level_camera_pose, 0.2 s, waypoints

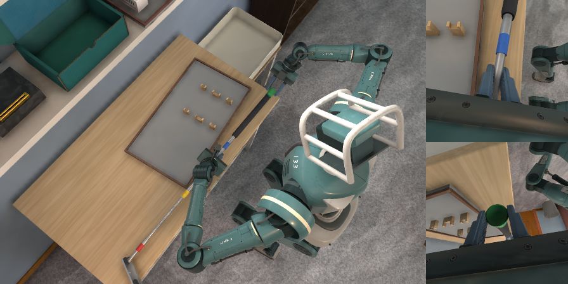R 327 1325 785, -40 81 -43, 78 5 -63, 35. L 88 1362 493, 33 71 62, 77 17 -61, 13. Base. Camera 1420, 4 93 37, 100 -5 0
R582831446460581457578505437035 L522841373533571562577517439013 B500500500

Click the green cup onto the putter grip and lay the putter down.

R581832445460581457578505437000 L522840373533571562577517439000
